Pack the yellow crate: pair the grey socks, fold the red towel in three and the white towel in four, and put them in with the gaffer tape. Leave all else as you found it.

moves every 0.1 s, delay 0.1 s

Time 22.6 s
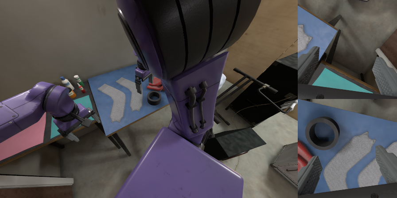C550 R496599354500600500441500419094e507506280 L433608295500600500441500419094e407538217 E446550

hold
E510502
E534506
E569511
E602517
E624521
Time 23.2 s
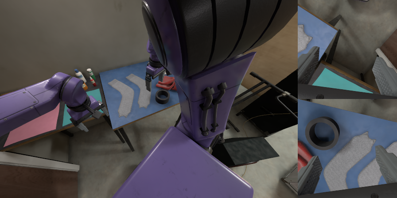C552 R516599353500600500429500430094e515506279 L444607306500600500429500430094e405537232 E455552

E629522
E616519
E587514
hold
hold
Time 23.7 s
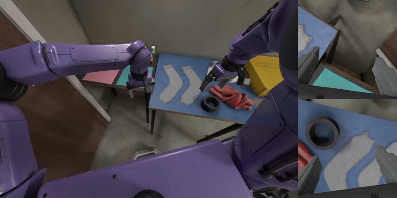C557 R581597326500600500402500481094e539504264 L495605326500600500402500481094e422535287 E489557

hold
hold
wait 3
R500499500 L500499500
R500494500e500494500 L500494500e500494500
R500486500e500486500 L500486500e500486500
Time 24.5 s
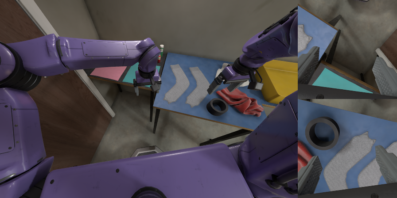C558 R586597322500600500401500486094e540504262 L499605327500600500401500486094e425535291 E492558

R500477500e500478500 L500477500e500478500
R500471499e500475498 L500471499e500474499
R500470499e500475498 L500470499e500473499
R500471500e500475498 L500471500e500474499
R500474500e500475500 L500475500e500475500
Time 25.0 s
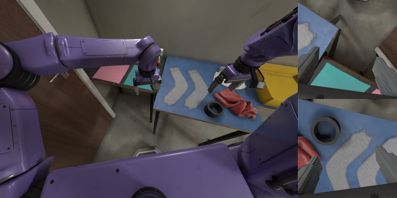C558 R586595322500600500401500486094e540505262 L499604326500600500401500486094e425536291 E492558

R500475501e500475500 L500475501e500475500
R500476500e500475500 L500476500e500475500
R500476500e500475500 L500475500e500475500
R500476499e500475500 L500476499e500475500
R500479500e500475502 L500479500e500477501
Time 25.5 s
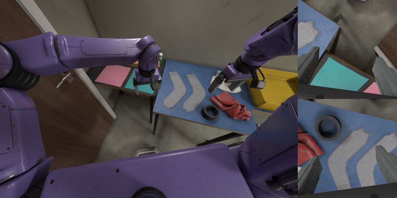C558 R586595322500600500401500486094e540505262 L499603327500600500401500486094e425536290 E492558

R500486500e500480503 L500486500e500482502
hold
hold
hold
hold
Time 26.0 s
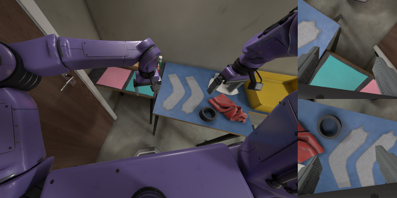C558 R586597322500600500401500486094e540504263 L499605327500600500401500486094e425535291 E492558

hold
B500500499
R500499500 B500500494
B500500485
B500500476
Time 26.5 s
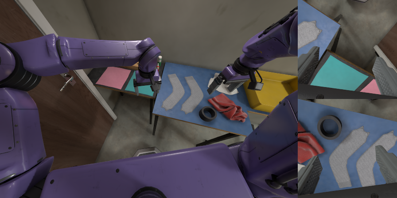C558 R586597322500600500401500486094e540504263 L500605327500600500401500486094e425535290 E492558

B500500468
R501500499 B500500460
R501500499 B500500453
L501500500 B500500446
B500500440
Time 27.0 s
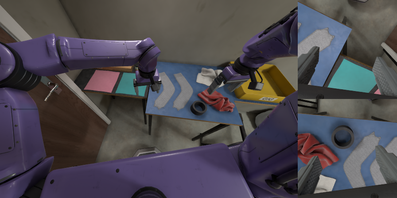C558 R586597322500600500401500486094e540504263 L499605327500600500401500486094e424535289 E492558

B500500434
R501500499 B500500429
L501499499 B500500424
B500500420
B500500417
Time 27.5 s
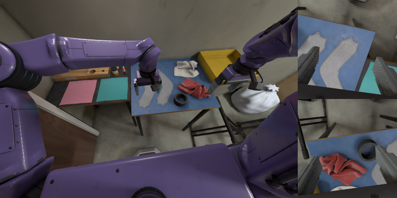C558 R586597322500600500401500486094e539504263 L500605327500600500401500486094e423535288 E492558

B500500415
L500500500 B500500414
B500500413
B500500413
B500500414
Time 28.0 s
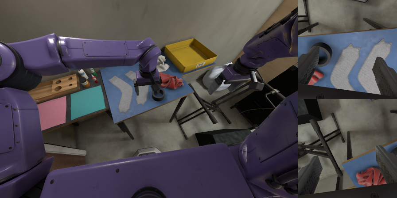C558 R586597322500600500401500486094e539504263 L500605327500600500401500486094e423535288 E492558

B500500416
B500500419
B500500422
B500500426
B500500431
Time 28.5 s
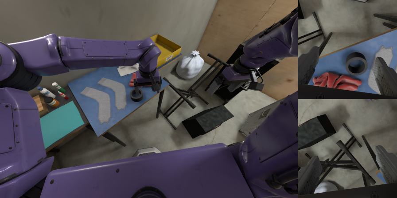C558 R586597322500600500401500486094e539504263 L500605327500600500401500486094e423535289 E492558

B500500438
B500500444
B500500451
B500500457
L499500500 B500500465
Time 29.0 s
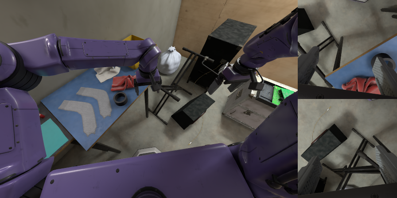C558 R586597322500600500401500486094e540504263 L500605327500600500401500486094e424535290 E492558

R499500501 B500500473
B500500482
R498499501 L498500500 B500500491
B502500497
B510500500
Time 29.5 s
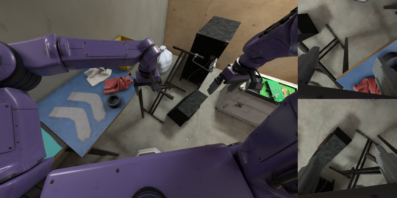C558 R586597322500600500401500486094e540504262 L499605327500600500401500486094e425535291 E492558

B521500500
B533500501
B543500501
B552500500
B559500500
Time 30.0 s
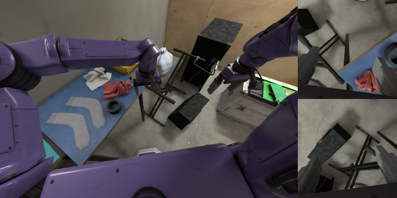C558 R586596322500600500401500486094e541504260 L499605327500600500401500486094e425535289 E492558

B564500500
B568500500
B570500500
B569500500
B567500500
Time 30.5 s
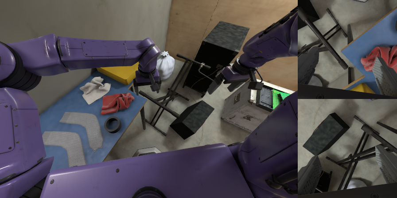C558 R586596322500600500401500486094e541504259 L499605327500600500401500486094e425535287 E492558

R500500499 B562500499
B556500500
B548500500
B539500500
B529500500
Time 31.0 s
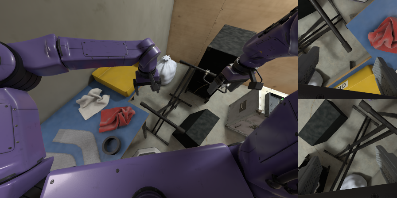C558 R586597322500600499401500486094e541504260 L499605326500600500401500486094e425535288 E492558

B518500500
B507500501
B500500507
B499500517
B500500529
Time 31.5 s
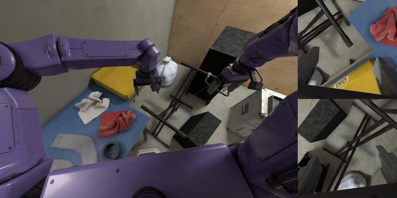C558 R586597322500600500401500486094e540504262 L499605327500600500401500486094e425535291 E492558

R498500502 L498500501 B500500539
B500500549
R498500501 L498500500 B500500558
B500500566
R499499499 B500500572
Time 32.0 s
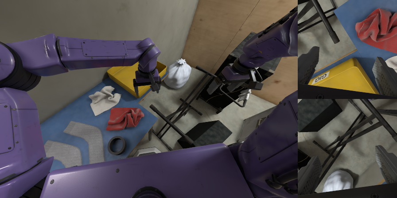C558 R586597322500600500401500486094e541504261 L499605326500600500401500486094e426535292 E492558

L499500500 B500500577
R499500501 B500500581
B500500583
B500500583
B500500582
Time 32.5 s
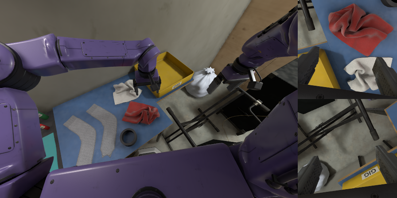C558 R585597322500600500401500486094e542504261 L499605327500600500401500486094e427535293 E492558

B500500580
B500500576
B500500570
B500500563
B500500555
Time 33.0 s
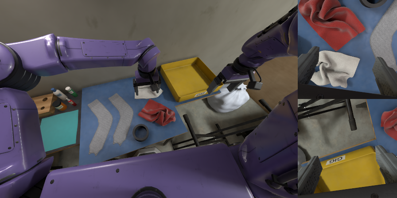C558 R585597322500600500401500486094e541504261 L499605327500600500401500486094e426535292 E492558

B500500546
R501500499 B500500536
B500500526
R502500499 B500500515
R502500499 L502500500
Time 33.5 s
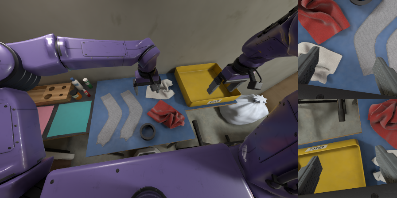C558 R586597322500600500401500486094e541504262 L499605327500600500401500486094e425535291 E492558

hold
hold
hold
hold
hold
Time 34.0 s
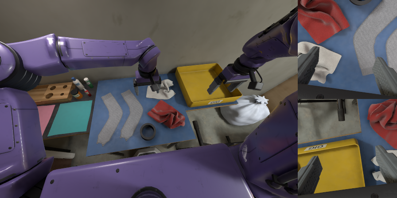C558 R586597322500600500401500486094e540504262 L499605327500600500401500486094e425535291 E492558

hold
L501501504502499499500
L501502511505497499500
L502504521508495497500
L503505531512493496500
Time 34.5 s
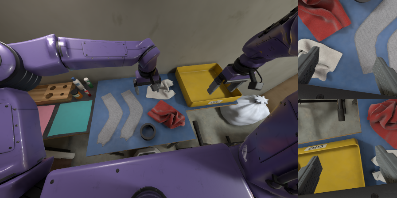C558 R586597322500600500401500486094e540504262 L500606329501600504401501484094e425535291 E492558

L504505541516491493500
L506504550520489491500e495512505
L507502557523488488500e493515506
L509499561525488485500e493517507
L510495564527488482500e492518506
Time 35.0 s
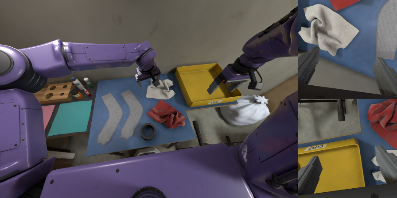C558 R586597322500600500401500486094e540504262 L502608350511594531406520472094e424540293 E492558

L513491564528490478500e493520507
L515487562528492475500e491522506
L517484556526496472500e491523506
L519484546523501471500e491525506
L521486535520506470500e490526505
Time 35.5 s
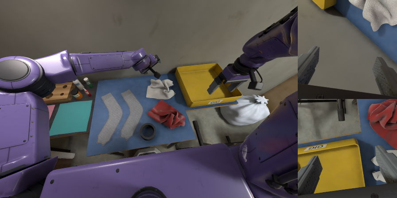C558 R586596322500600500401500486094e540504262 L508603377533566567425562476094e421548296 E492558

L524490521516511471500e490527504
L525492507512517473500e490527503
L528489492509524477500e491523502
L527487480506529483500
L523492469501532490500e492512499
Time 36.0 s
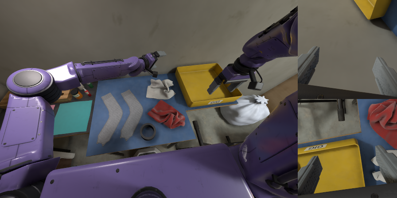C558 R586597322500600500401500486094e541504262 L519598383569531565455589506094e417559297 E492558

L514504462496533498500e493511499
L502521458492531507500e494507499
L489537460488528516500e495507499
L475548464486523523500e495507499
L462555471485517529500e495507499
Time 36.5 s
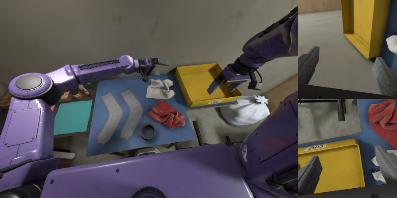C558 R586596322500600500401500486094e541504262 L522604367589539524456588517094e414563297 E492558

L449558479485511534500e496506499
L439556488486505537500e497505499
L431552495488500538500e497505499
L428544501491495538500e498505500
L427536505494492536500e496506499
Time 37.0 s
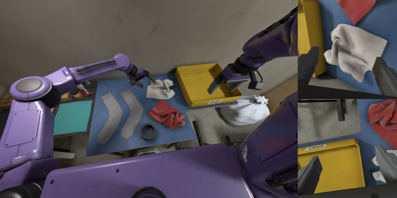C558 R586596322500600500401500486094e540504262 L497629360558581502419558507094e412566297 E492558

L430527508497491534500e497505499
L435519509498490531500e499501499
L443513509500490527500e499501499
L452508509501491522500e499501499
L461504508502493517500e499502500
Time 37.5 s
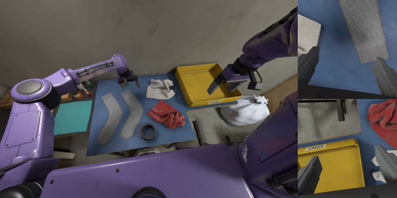C558 R586597322500600500401500486094e541504262 L469639363514599503401515492094e410568296 E492558

L472502505501495513500e500502500
L484500503501497508500
hold
L499500500500499501500
hold
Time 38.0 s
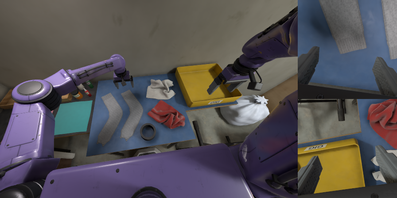C558 R586597322500600500401500486094e541504263 L459641365499600505401500486094e410569296 E492558

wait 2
R499500500
R497503499498500500500
R494507498495500499500e500503505
R490512497491500498500e502503509
R485516497488501496500e503504512
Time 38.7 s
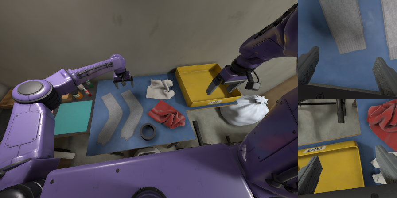C558 R584598322500600496401500486094e540504264 L459640365499600505401500486094e410569296 E492558

R481520495485501495500e503504516
R477524493483501493500e503506520
R474526492482500491500e503507523
R472528491482500488500e504508526
R469529490483499486500e505510528
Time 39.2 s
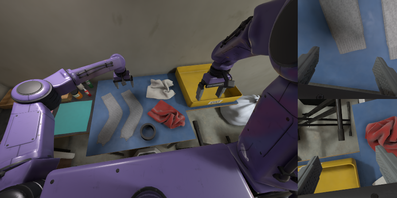C558 R575608319511595472401507486094e541506271 L459640365499600505401500486094e410569296 E492558

R466529491484498484500e505513529
R463528492487496482500e505515530
R459527494492495481500e506517531
R455526496497494482500e507518531
R450524499503494484500e507520531
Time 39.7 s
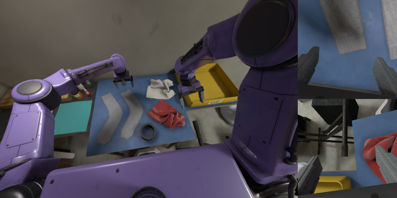C558 R559621315538581454407530478094e543512284 L459640365499600505401500486094e410569296 E492558

R445522501508494486500e507521530
R439518503514495490500e508522528
R434514504518497495500e509524527 L500500500
R430510504522499500500e511525526
R427507498521500505500e512528527
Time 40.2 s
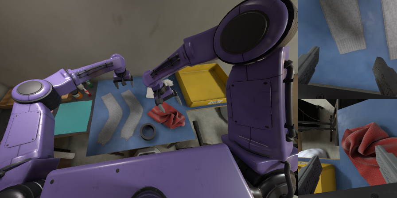C558 R532629316555579472417550478094e546522297 L459640365499600505401500486094e410569296 E492558

R428506487516499511500e513531527
R433505474510497515500e514535527
R440502466505495518500e516536525
R447497464502494519500e517538523
R452491468501495520500e516536519
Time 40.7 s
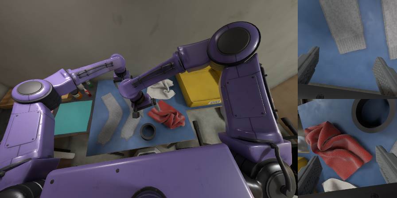C558 R501631308540591491409538483094e551536309 L459640365499600505401500486094e410569296 E492558

R458487474501498520500e517534516
R463483481501500519500e514529512
R470482486501502517500e513527510
R476483491501503515500e511523507
R481485494501503512500e511520506
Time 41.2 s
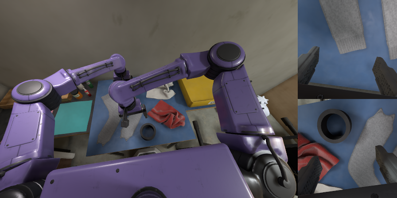C558 R484625298512599494402511482094e557550316 L459640365499600505401500486094e410569296 E492558

R486488497501503509500e507515504
R492492498501502506500e504509502
R496496499
hold
hold
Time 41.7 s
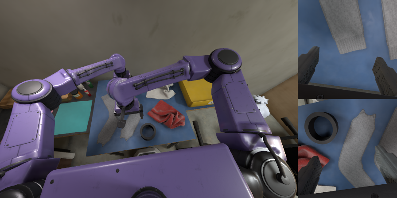C558 R479620297501600495401500486094e560556318 L459640365499600505401500486094e410569296 E492558

hold
R498507500500500500473 L500502500500500500473
R496516499500500500460 L500504501500500500460
R493531499500500500461e490519503 L500509502500500500461
R490544499500500500484e488530504 L499512503500500500484
R486556498e483536503 L499519503
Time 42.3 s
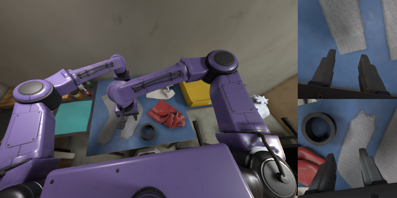C558 R477625297501600495401500486041e558559318 L459641365499600505401500486040e411570296 E492558

R484562497500499500500e479539501 L499523504
R484559497e480537498 L500527503e505510501
R486550497e483533497 L499526504e507513502
R489535498e487524497 L499523502e505511500
R492523499 L500517502e505510501
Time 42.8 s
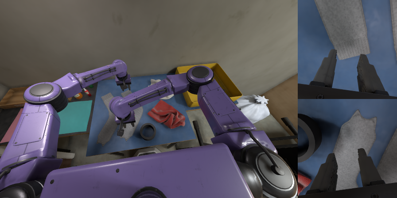C558 R471650296502600494401501485038e549575318 L459652367499600505401500486037e413574297 E492558

L501509501e502507500
R498505500 Le500503499
L500501500
hold
hold
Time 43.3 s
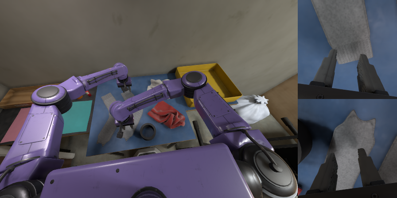C558 R469657296501600495401500485038e547579317 L459656367499600505401500486037e414578297 E492558

R498507499 L497508499
R497515498 L494516498
R496520498 L493521498
R496520499 L495520499
R498515500 L497515500
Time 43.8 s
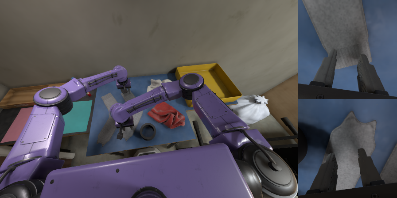C558 R468662295501600495401500485038e545582317 L457662367499600505401500486037e414579297 E492558

R500511500e499510498 L499511499
L500505500
hold
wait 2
L500501500
R500502500 L500502500
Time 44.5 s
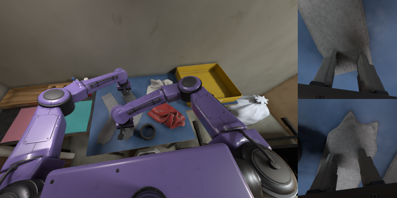C558 R467665295501600495401500485038e545585316 L456666367499600505401500486037e415582297 E492558

R500503500 L500503500
R500504500 L500504500
R500503500 L500504500
R500503500 L500504500
R500503500 L501504499
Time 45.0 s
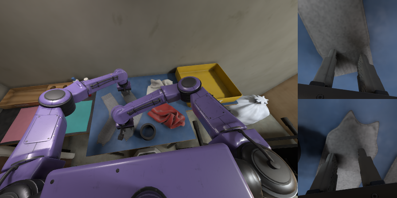C558 R467667295501600495401500485038e545586316 L456667367499600505401500486037e416582297 E492558

R500504500 L500504499
hold
R500502500 L500504500
hold
hold
R500502500500500500495 L500504500500500500495
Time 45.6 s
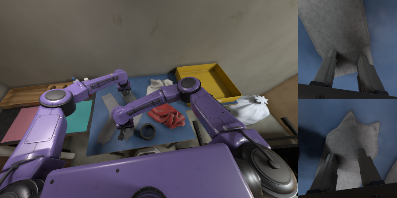C558 R467668296501600495401500485038e544586316 L456667367499600505401500486037e416583298 E492558

R499502500
R499503500499500500495 L499504499500500500495
L499503500
R500503500499500500495 L500503500500500500495
L499504500
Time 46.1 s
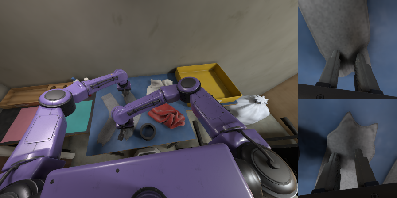C558 R467668296501600495401500485023e544586316 L456667367500600505401500486023e415583298 E492558

R500502500500500500495 L499504500500500500495
hold
R500503501500500500495 L500504500500500501495
hold
R501503501499500500496 L500504500500500500496
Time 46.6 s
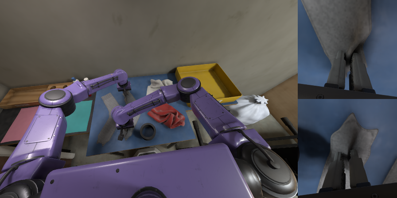C558 R467668296501600495401500485014e544586316 L456667367499600506401500486013e415583298 E492558

hold
R500503501500500500497 L500504500500500500497
hold
R500503501500500500497 L500504500500500500497
hold
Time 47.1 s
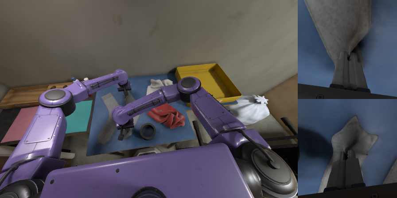C558 R467668296501600495401500485004e544586316 L456667367499600506401500486003e415582298 E492558

hold
R500497500 L499497500499500500506
R499489500 L498490499
R497475499500500500506e499487502 L496476499
R496461497e499479503 L493462497
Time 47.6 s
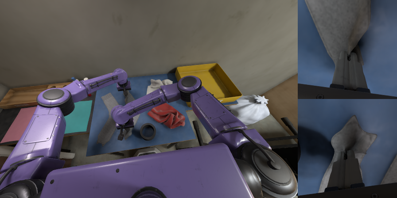C558 R467665295500600495401500485004e544585316 L456665366499600505401500486004e415581297 E492558

R494449495501499500506e498471503 L491449496500499500500
R492444494502498500500e493466501 L488444494
R488450493503498501500e491469499 L485449494499498500500e481474491
R485463493502498502500e491478498 L481461494499498500500e482482491
R480484493501499505500e489494497 L476483494
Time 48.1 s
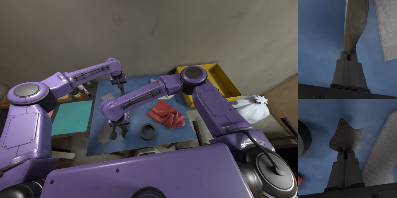C558 R463644293499600498401499483004e543573317 L451644365499600506401500484004e407570295 E492558

R474501495500499507500 L472501495499499500500
R469520495499499510500 L467520495
R465531495499500512500e490533495 L465531495
R464536495498500513500e489538493 L463537495
R464536495498500513500e489538491 L464537495
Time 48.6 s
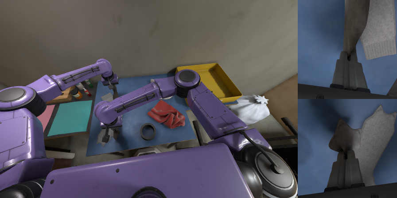C558 R451648291487599497402487482004e538576315 L437648362500600504401500483004e399570290 E492558

R465533495498500512500e490533490 L465535495
R468530495499500511500e489530489 L468532495
R473525496499500509500e490525489 L473528496
R479520497499500507500 L479524497
R486514498 L485517498
